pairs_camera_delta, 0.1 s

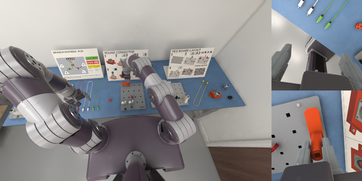R -73 -99 934, -1 48 88, -5 -88 48, 23. L -376 84 691, 0 49 87, 85 -46 26, 94. Base. Camera 871, 0 -49 -87

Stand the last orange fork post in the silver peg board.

R: position x=+34 y=-20 z=-42 rotation rx=-0.6 ry=+5.9 rz=+10.4 grip=-23 | L: position x=+0 y=+0 z=+0 rotation rx=+0.0 ry=-0.1 rz=+0.1 | base forward=+0 left=+0 turn_left=+0.0
